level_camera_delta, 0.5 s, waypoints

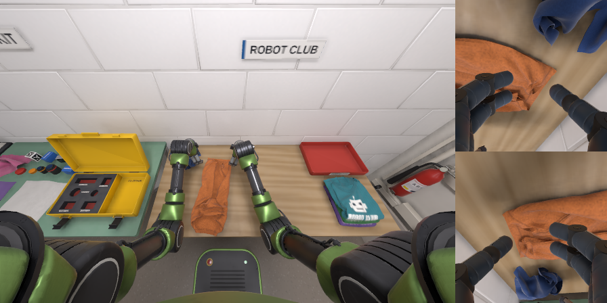R 32 731 514, -24 96 14, -21 9 -97, 40, tips 0 -29 146, 12 28 147, -12 28 147. L -170 733 527, 24 96 14, -23 -8 97, 40, tips 0 29 146, 12 -28 147, -12 -28 147. Base. Head 0 52. Camera 856, 0 79 61, 100 0 0

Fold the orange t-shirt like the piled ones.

R455561533493496492501t500500500i500500500m500501500 L540560529498526510501t500500500i500499501m500499500 B500500500 E500500
